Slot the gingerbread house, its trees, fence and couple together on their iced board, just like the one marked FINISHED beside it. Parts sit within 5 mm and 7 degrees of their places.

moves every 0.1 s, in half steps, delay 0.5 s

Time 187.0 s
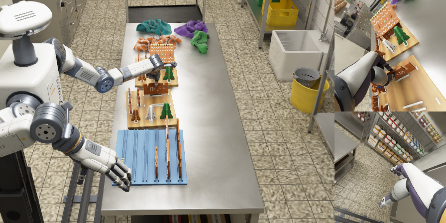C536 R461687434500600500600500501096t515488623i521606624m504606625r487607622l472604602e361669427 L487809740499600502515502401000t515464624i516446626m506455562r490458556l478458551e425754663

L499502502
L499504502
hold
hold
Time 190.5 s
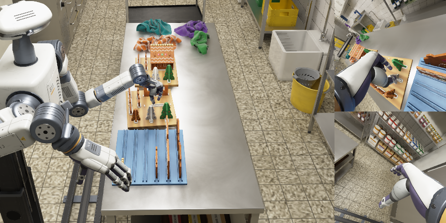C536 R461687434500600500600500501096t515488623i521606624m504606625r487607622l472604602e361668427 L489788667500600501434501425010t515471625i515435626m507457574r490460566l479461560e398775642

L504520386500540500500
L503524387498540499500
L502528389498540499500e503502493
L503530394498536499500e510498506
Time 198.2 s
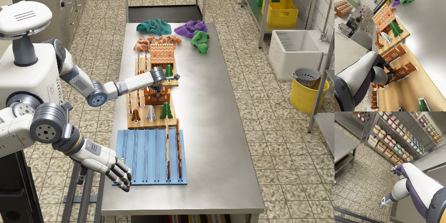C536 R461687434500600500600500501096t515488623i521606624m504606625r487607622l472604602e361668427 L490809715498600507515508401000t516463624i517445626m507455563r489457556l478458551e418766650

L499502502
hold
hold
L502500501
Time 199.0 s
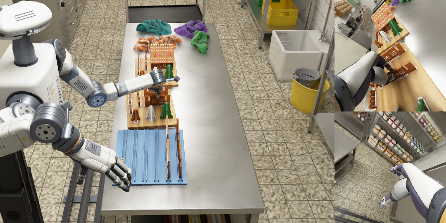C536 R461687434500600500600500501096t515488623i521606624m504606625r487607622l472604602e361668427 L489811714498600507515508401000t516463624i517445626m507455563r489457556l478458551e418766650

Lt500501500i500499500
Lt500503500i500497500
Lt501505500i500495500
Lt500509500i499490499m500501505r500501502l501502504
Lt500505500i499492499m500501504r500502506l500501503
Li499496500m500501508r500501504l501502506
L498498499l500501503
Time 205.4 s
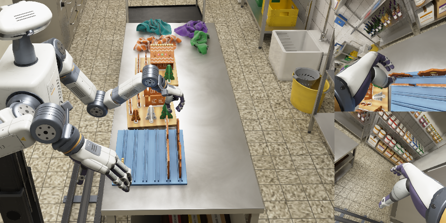C536 R461687434500600500600500501096t515488623i521606624m504606625r487607622l472604602e361668427 L511768618500600502407501464021t515472624i523435625m506435625r490460566l478461559e426767634

L506556472498512499500
L503546486498506499500
L500526496
hold
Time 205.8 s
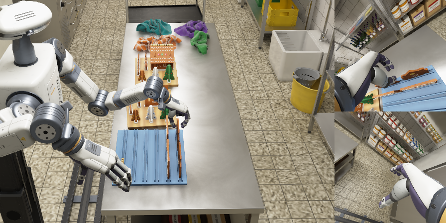C536 R461687434500600500600500501096t515488623i521606624m504606625r487607622l472604602e361668427 L515777600500600501401500490021t515472624i523435625m506435625r490460566l478461559e427767634

hold
hold
hold
L501512503
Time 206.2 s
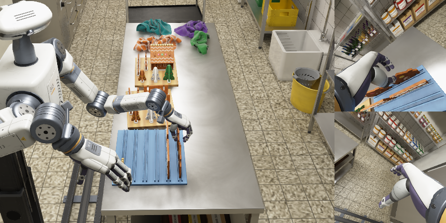C536 R461687434500600500600500501096t515488623i521606624m504606625r487607622l472604602e361668427 L517787594500600500400500498021t515472624i523435625m506435625r490460566l478461559e425768633

L502526501
L500532500
L500530500
L500528500
L500526500
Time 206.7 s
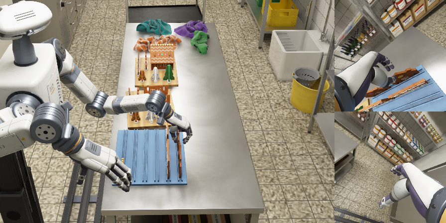C536 R461687434500600500600500501096t515488623i521606624m504606625r487607622l472604602e361668427 L517788594500600500400500498021t515472624i523435625m506435625r490460566l478461559e425768633

L500520500
L500516500
L500510500
hold
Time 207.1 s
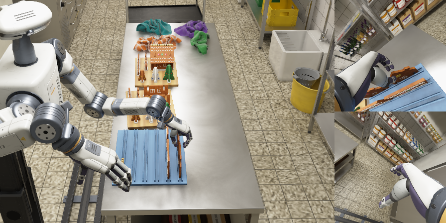C536 R461687434500600500600500501096t515488623i521606624m504606625r487607622l472604602e361668427 L517795595500600500400500498021t515472624i523435625m506435625r490460566l478461559e423769633

hold
hold
Lt500494500i500504500m500504500
hold
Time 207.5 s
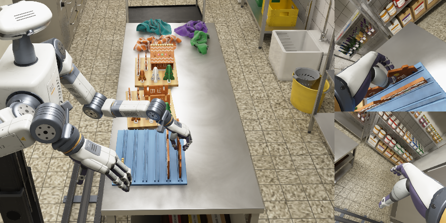C536 R461687434500600500600500501096t515488623i521606624m504606625r487607622l472604602e361668427 L517798595500600500400500498021t515472624i523435625m506435625r490460566l478461559e421770633

Lm500504500
Lt500495500i500504500m500504500
Lt500496500m500504500
Lt500496500i500504500m500504500
Lt500495500i500504500m500505500
Lt500500499i500504500m500499500
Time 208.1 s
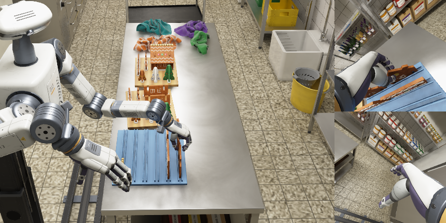C536 R461687434500600500600500501096t515488623i521606624m504606625r487607622l472604602e361668427 L517799595500600500400500498014t515468624i523438625m506438625r490460566l478461559e421770633

Lt500496499i500500499m500501500
Lt501492497i499502499m499503498r500500498l501499499
Lt501487496i499503499m499505498r500500497l501500497
Li499505498m500506497l501499497
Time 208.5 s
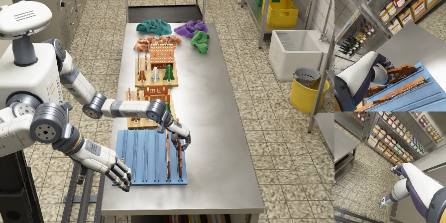C536 R461687434500600500600500501096t515488623i521606624m504606625r487607622l472604602e361668427 L517799595500600500400500498006t515463625i523442625m506442625r490460566l478461559e421770633

L500490500r500500497
L500472500r500500497l501499497
L501448498
L500430500r500500497l500500498
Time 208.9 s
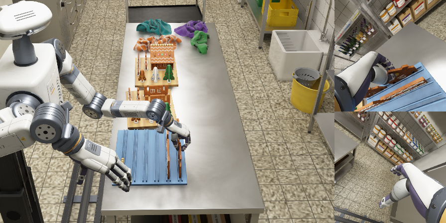C536 R461687434500600500600500501096t515488623i521606624m504606625r487607622l472604602e361668427 L517799595500600500400500498005t515463625i524443625m506443626r490460566l479461559e421770633

L500412504r500499497l500500498
L500398511
L497396529r500499498l500499498
L493404551
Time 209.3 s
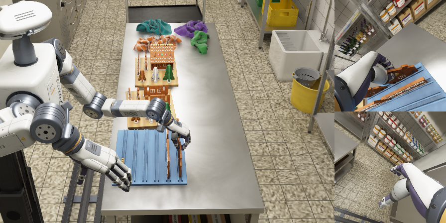C536 R461687434500600500600500501096t515488623i521606624m504606625r487607622l472604602e361668427 L517796595500600500400500498003t515462624i523443625m507443625r490460562l479460556e422770633

L491418574500498500500
L489436590r500499499l500499499
L488454603
L486468606
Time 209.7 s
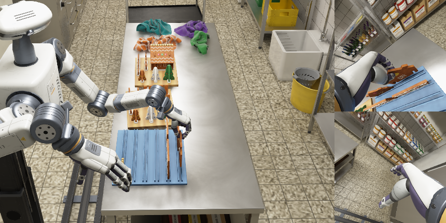C536 R461687434500600500600500501096t515488623i521606624m504606625r487607622l472604602e361668427 L517779595500600500400500498003t515462624i523443625m507443625r490459558l479460553e428767633

L485476610r499499499
L485484610500498500500
L487490611
L487496611
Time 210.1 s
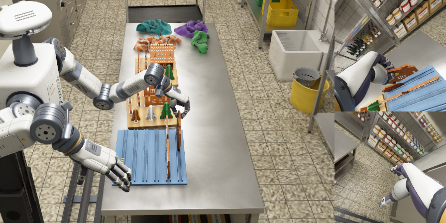C536 R461687434500600500600500501096t515488623i521606624m504606625r487607622l472604602e361668427 L515762609501600500400501497003t515462624i523443625m507443625r490459557l478459552e431762641

L486500613
L484506612500498500500
L484508612
L485510610
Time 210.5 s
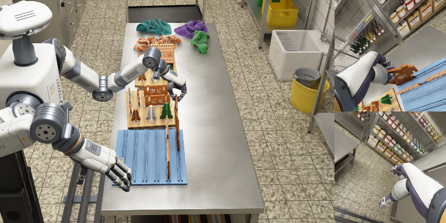C536 R461687434500600500600500501096t515488623i521606624m504606625r487607622l472604602e361668427 L512756632501600500400501497003t515462624i523443625m507443625r490458556l478458551e427759653

L487514611
L486516608501498498500
L485520610
L484522612
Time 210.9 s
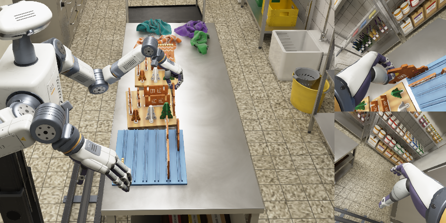C536 R461687434500600500600500501096t515488623i521606624m504606625r487607622l472604602e361668427 L509757659501600499400501496003t515462624i523443625m507443625r489458556l478458551e417756666

L487524611
L486526608
L487530604503498499500
L486534606
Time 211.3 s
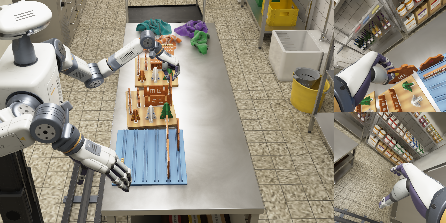C536 R461687434500600500600500501096t515488623i521606624m504606625r487607622l472604602e361668427 L506759679501600499400501495003t515462624i523443625m507443625r489458556l478458551e412753672

L488536596500498500500
L488536586
L492536565
L493536545
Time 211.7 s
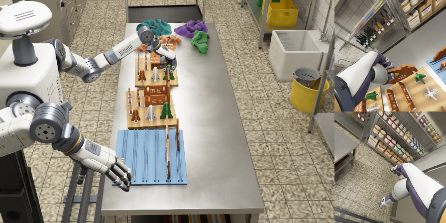C536 R461687434500600500600500501096t515488623i521606624m504606625r487607622l472604602e361668427 L503764702501600499400501495003t515462624i523443625m507443625r489458556l478458551e408749678

L498526523
hold
hold
hold
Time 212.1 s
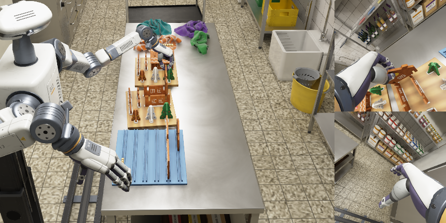C536 R461687434500600500600500501096t515488623i521606624m504606625r487607622l472604602e361668427 L500772722502600499400502494003t515462624i523443625m507443625r489458556l478458551e409744681

hold
L500500500r500499500l501501501
hold
hold
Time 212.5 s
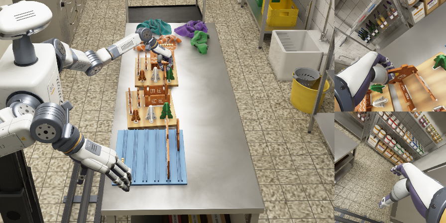C536 R461687434500600500600500501096t515488623i521606624m504606625r487607622l472604602e361668427 L499777729502600499400502494003t515462624i523443625m507443625r489458556l478458551e411743682

Ll501501501
hold
hold
hold
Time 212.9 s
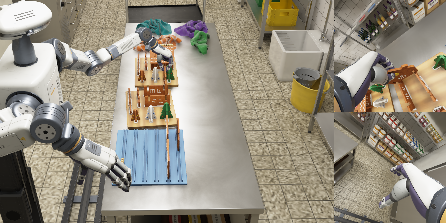C536 R461687434500600500600500501096t515488623i521606624m504606625r487607622l472604602e361668427 L499777729502600499400502494003t515462624i523443625m507443625r490457556l478459551e410743682

hold
hold
L501504498502496501500
L501508498504492501500
L499512497
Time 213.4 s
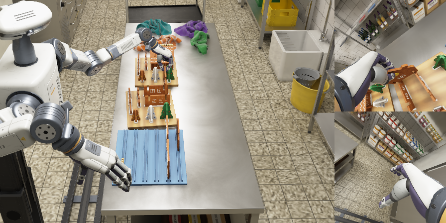C536 R461687434500600500600500501096t515488623i521606624m504606625r487607622l472604602e361668427 L499777729502600499400502494003t515462624i523443625m507443625r490457557l479460552e411743682

L498514499
L500514500
L500510500
L500504500
hold
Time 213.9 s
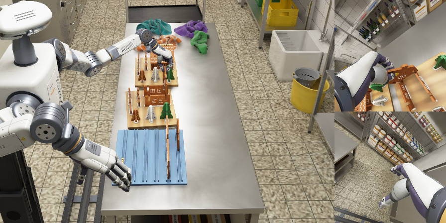C536 R461687434500600500600500501096t515488623i521606624m504606625r487607622l472604602e361668427 L499778728501600501400501490003t515462624i523443625m507443625r490457557l479460552e410744681

hold
L500510500
L500522500
L500528500
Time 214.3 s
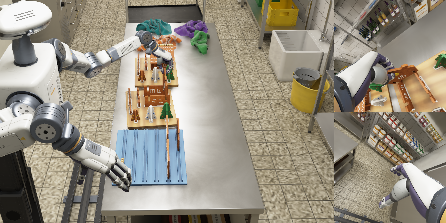C536 R461687434500600500600500501096t515488623i521606624m504606625r487607622l472604602e361668427 L499781728501600501400501490003t515462624i523443625m507443625r490457557l479460552e410745681

L500526500
L500522500
L500518500
L500512500
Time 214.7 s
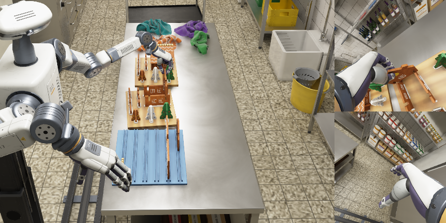C536 R461687434500600500600500501096t515488623i521606624m504606625r487607622l472604602e361668427 L499782728501600501400501490003t515462624i523443625m507443625r490457557l479460552e410745680

L500510500
hold
hold
hold
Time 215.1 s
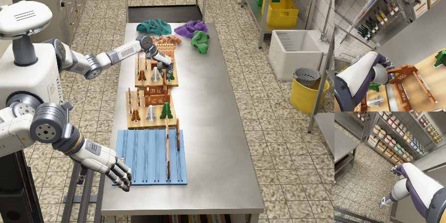C536 R461687434500600500600500501096t515488623i521606624m504606625r487607622l472604602e361668427 L499788729501600501400501490003t515462624i523443625m507443625r490457557l479460552e410746679

L500500500
L500502500
hold
hold
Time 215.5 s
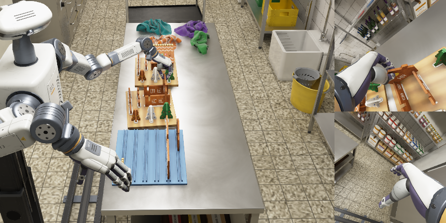C536 R461687434500600500600500501096t515488623i521606624m504606625r487607622l472604602e361668427 L499790728501600501400501490003t515462624i523443625m507443625r490457557l479460552e410747679

L500500500
hold
L500502500
L500512500
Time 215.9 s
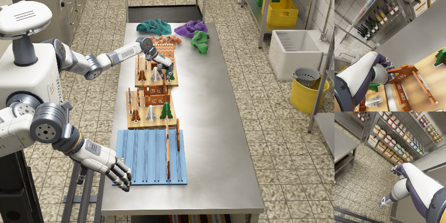C536 R461687434500600500600500501096t515488623i521606624m504606625r487607622l472604602e361668427 L499790729501600501400501490003t515462624i523443625m507443625r490457557l479460552e410747679

L501524498
L501530498
L500528500502498501500
L500522500
L500518500
hold
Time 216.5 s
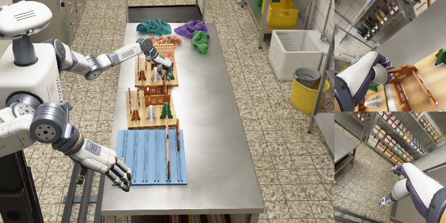C536 R461687434500600500600500501096t515488623i521606624m504606625r487607622l472604602e361668427 L499792729501600501400501490003t515462624i523443625m507443625r490457557l479460552e411747679

hold
L498500499
hold
Lt501492497i499503499m500504498l500501501
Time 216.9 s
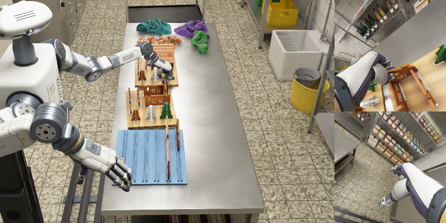C536 R461687434500600500600500501096t515488623i521606624m504606625r487607622l472604602e361668427 L499797728501600502401501489003t515462624i523443625m507443625r490457557l479460552e411748677

Lt500497499i500501499m500501499l500500501
Lt500501500i500499500m500499500l500499500
Lt500503500i500497500m500497500l500499500
Lt500505500i500495500m500495500
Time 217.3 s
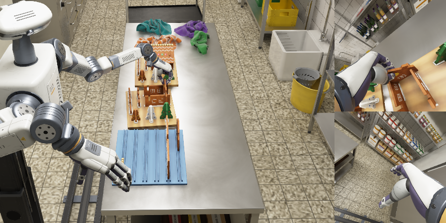C536 R461687434500600500600500501096t515488623i521606624m504606625r487607622l472604602e361668427 L499798728501600502401501489003t515462624i523443625m507443625r490457557l479460552e411748677

Lt500509500i500492500m500493500r500502504l500500502
Lt500507500i500496500m499495500r500501504l500500503
Lt500504500i500498501r500502506l501501503
L500498500r500500504
L500480500r500500502l500500502
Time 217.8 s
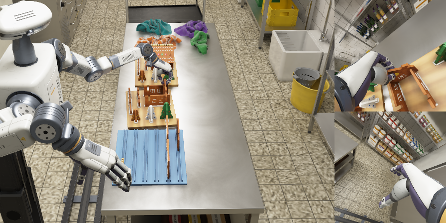C536 R461687434500600500600500501096t515488623i521606624m504606625r487607622l472604602e361668427 L499798728501600502401501489008t515464624i523441625m507441625r490457556l478459552e411749677

L500460500r500500502l500500502
L500440500r500500502
L499432497l501500502
L499434497r500501501
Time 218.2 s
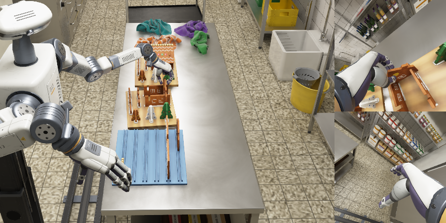C536 R461687434500600500600500501096t515488623i521606624m504606625r487607622l472604602e361668427 L499798728501600502401501489021t515471624i523435625m506435625r490459562l478460556e411749677

L500446500r500501501
L500472500l500501501
hold
hold
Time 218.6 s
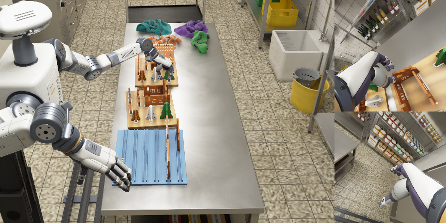C536 R461687434500600500600500501096t515488623i521606624m504606625r487607622l472604602e361668427 L499789728501600502401501489021t515472624i523435626m506435625r490459564l478460558e410747679

hold
L500500500t500512500i500488500m500488500
Lt500524500i500476500m500477500
Lt500533500i500467500m500468501
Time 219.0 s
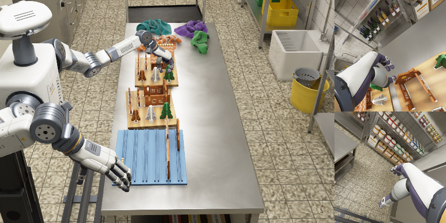C536 R461687434500600500600500501096t515488623i521606624m504606625r487607622l472604602e361668427 L499780728501600502401501489021t515472624i523435626m506435625r490460566l478461559e409745681

Lt500530498i500474499m500470500
hold
Li500493498
Li500496499
Lt500501500
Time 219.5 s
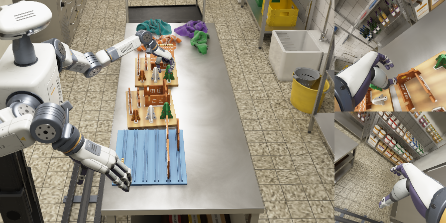C536 R461687434500600500600500501096t515488623i521606624m504606625r487607622l472604602e361668427 L499780728501600502401501489044t515482625i523423626m506423625r490460566l478461560e409745681

Li500499500
hold
hold
L503486486t500483502i500512501m500512500
